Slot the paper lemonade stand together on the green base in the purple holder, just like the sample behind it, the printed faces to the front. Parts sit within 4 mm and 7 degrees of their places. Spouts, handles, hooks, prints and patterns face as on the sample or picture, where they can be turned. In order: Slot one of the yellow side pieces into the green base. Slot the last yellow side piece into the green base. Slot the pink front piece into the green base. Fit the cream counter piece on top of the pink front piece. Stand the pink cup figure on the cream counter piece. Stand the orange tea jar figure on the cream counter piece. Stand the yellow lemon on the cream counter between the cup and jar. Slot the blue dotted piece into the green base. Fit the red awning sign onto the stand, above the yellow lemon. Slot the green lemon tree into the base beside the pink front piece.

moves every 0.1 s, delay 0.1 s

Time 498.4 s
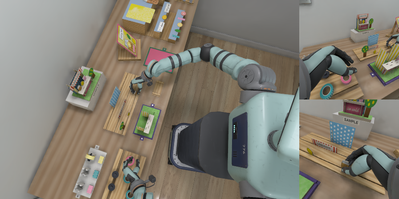C574 R479736336491582443405511530015t513526604i518553606m503553606e576693376 L481709243519576562595500470015t513475605i517447606m503447605e537671147

Rt500503500i500495500m500497500
Rt500505500i500493500m500494500
Rt500505500i500493500
Rt500505500i500492499m500494500
Rt500505500m500494500
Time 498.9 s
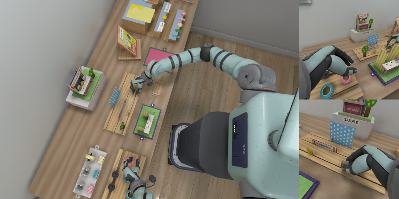C574 R479736336491582443405511530005t513530605i518547606m503548606e576693376 L481709243519576562595500470015t513475605i517447606m503447605e537671147

R501498500t500505500m500494499
Rt500502499m500499499
Rt500504498i500496499
R501497500
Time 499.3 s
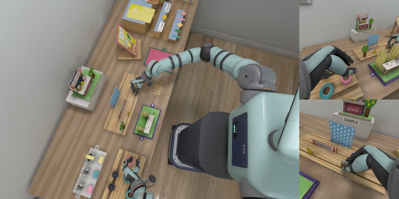C574 R479736336491582443405511530000t513532605i518544606m503544606e576693376 L481709243519576562595500470015t513475605i517447606m503447605e537671147

R500493500t500506498i500495498m500498499
R500488500
R500485500
R500486500
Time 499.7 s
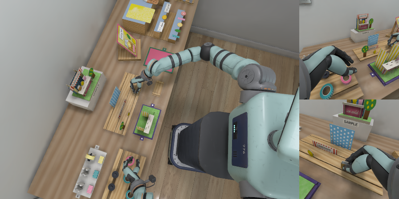C574 R478733336491582443405511530000t512532604i518542605m503545605e576692377 L481709243519576562595500470015t513475605i517447606m503447605e537671147

R500491500
hold
R501498500
R501498500
R501498499
R502494496500501501500e501503498
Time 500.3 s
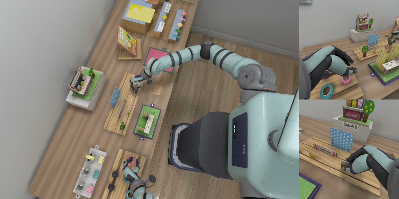C574 R478730337491582443405511530000t512532604i518542605m503545605e575691378 L481709243519576562595500470015t513475605i517447606m503447605e537671147

R504489492501501502500e502503498
R507480484502501503500
R509472477503502504500t502506499i499496499
R511467472505503506500
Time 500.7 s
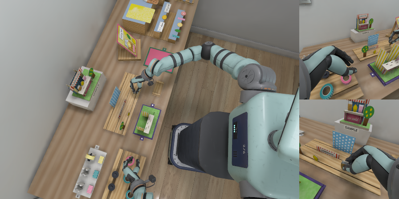C574 R479726333488582444405508531000t512532604i518542605m503545605e576691378 L481709243519576562595500470015t513475605i517447606m503447605e537671147

R512464468506503507500
R513465464507503507500
R514468462507504508500
R515472460507504509500
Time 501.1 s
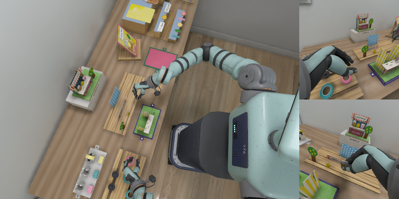C574 R483713321479585452407497536000t513532605i518543606m503545605e574692376 L481709243519576562595500470015t513475605i517447606m503447605e537671147

R517479458507504508500
R519490456507504508500
R520501455507504509500
R520512457507504508500
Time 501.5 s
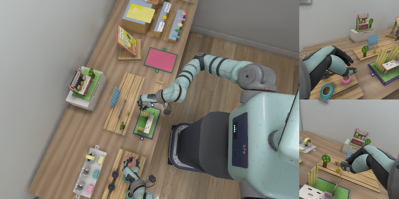C574 R490703301463586464411479541000t513532605i518543606m503545605e567700364 L481709243519576562595500470015t513475605i517447606m503447605e537671147

R519520461507504507500e501522467
R517525468506503506500e504516476
R514526475504502505500e506512482
R510520484502501503500
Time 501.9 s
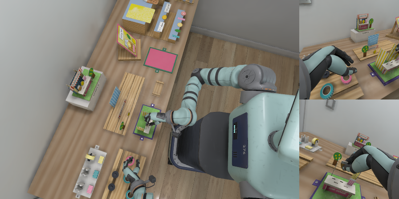C574 R498711284452584476417465543000t513532605i518543606m503545605e567710349 L481709242519576562595500470015t513475605i517447606m503447605e537671147

R506512492501500502500
R503506497
hold
hold
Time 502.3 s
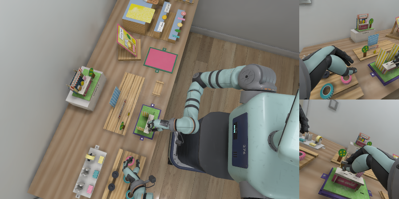C574 R501718279448583478419461543000t513532605i518543606m503545605e569713345 L481709242519576562595500470015t513475605i517447606m503447605e537671147

hold
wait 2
R501499502
Rt500506498m501498500
hold
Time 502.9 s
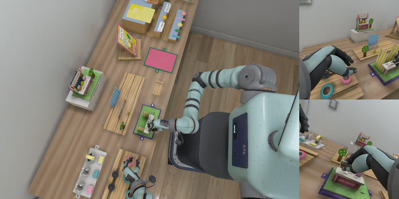C574 R500718280449583478419461543000t513532605i518543606m503545605e569713346 L481709242519576562595500470015t513475605i517447606m503447605e537671147

hold
R501501501501499501500
R501504501502498502500
R500504501502497502500
